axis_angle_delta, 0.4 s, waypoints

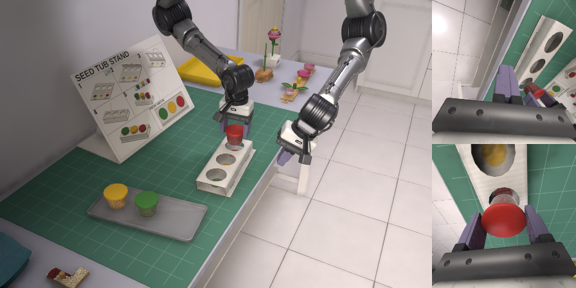R 166 6 93, 0 0 -100, -34 -94 0, 63. L 326 135 105, -8 -42 -91, -16 -89 42, 0. Base. Camera 1251 -20 784, -82 -3 -57, -3 100 1

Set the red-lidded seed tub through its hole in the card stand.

right position: -0.1 0.0 -0.4; rotation: 0.96 -0.07 0.28 0.1; gripper: 5.7
left position: 0.1 0.0 0.0; rotation: -0.23 -0.97 0.11 0.1; gripper: 0.0
base: 0.0 0.0 0.0
